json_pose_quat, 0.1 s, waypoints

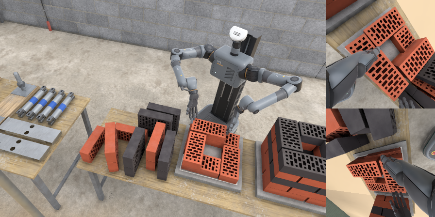R 626 109 306, 45 89 -9, 1 -10 -99, 28, tips 58 103 74, 33 142 97, 6 153 101, -22 144 98. L 520 262 247, 56 -71 -43, -7 -55 83, 24, tips 58 -103 74, 33 -138 101, 6 -149 105, -21 -141 101. Base. Camera 1603 653 1455, -52 -46 -72, -69 72 5
{"right": {"position": [0.626, 0.109, 0.306], "rotation": [0.652, -0.722, 0.152, -0.174], "gripper": 0.028, "thumb": [0.058, 0.103, 0.074], "index": [0.033, 0.142, 0.097], "middle": [0.006, 0.153, 0.101], "ring": [-0.022, 0.144, 0.098]}, "left": {"position": [0.520, 0.262, 0.247], "rotation": [0.459, 0.839, 0.110, 0.271], "gripper": 0.024, "thumb": [0.058, -0.103, 0.074], "index": [0.033, -0.138, 0.101], "middle": [0.006, -0.149, 0.105], "ring": [-0.021, -0.141, 0.101]}, "base": [0.000, 0.000, 0.000]}

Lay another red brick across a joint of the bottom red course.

{"right": {"position": [0.626, 0.108, 0.310], "rotation": [0.656, -0.718, 0.155, -0.173], "index": [0.033, 0.143, 0.096], "middle": [0.006, 0.153, 0.102], "ring": [-0.022, 0.144, 0.097]}, "left": {"position": [0.525, 0.267, 0.288], "rotation": [0.464, 0.837, 0.107, 0.271], "gripper": 0.027, "index": [0.033, -0.142, 0.097], "middle": [0.006, -0.152, 0.102], "ring": [-0.021, -0.143, 0.099]}}
